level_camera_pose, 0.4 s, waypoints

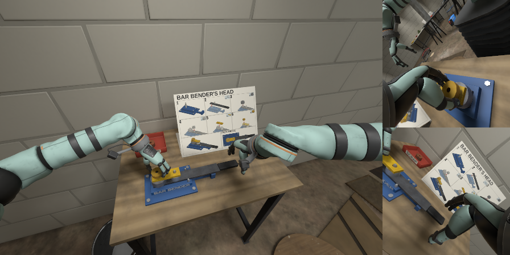R 157 395 324, -1 100 0, -26 0 97, 71, tips 13 -2 105, 18 81 106, 4 81 105. L -125 454 322, -1 100 0, -95 -1 32, 39, tips 14 -13 105, 18 -65 106, 3 -64 105. Base. Camera 549, 0 61 79, 100 0 0
R539599331499600500474500597071t500500500i500500500m500500500 L469614331499600500405499532039t500500500i500500500m500500500 B500500500

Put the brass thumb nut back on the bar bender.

R539599331500600500474500597071t500501500m500501500 L468613330499600500414499448047t499504500i500496500m500495500 B501500500
